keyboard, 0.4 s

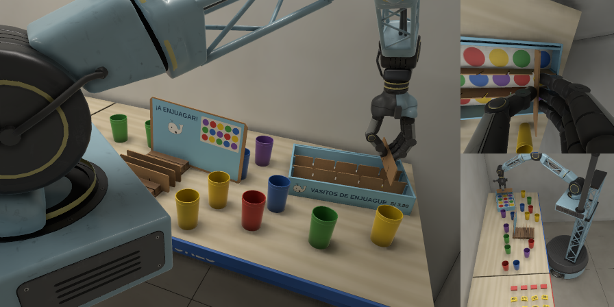R 479 452 879, 15 99 -4, 96 -15 -22, 0, tips 0 -12 176, 30 9 178, 0 9 178, -30 10 178. Base. Camera 584, 3 49 87, 100 -5 0

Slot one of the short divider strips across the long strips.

> d2 f5 w1
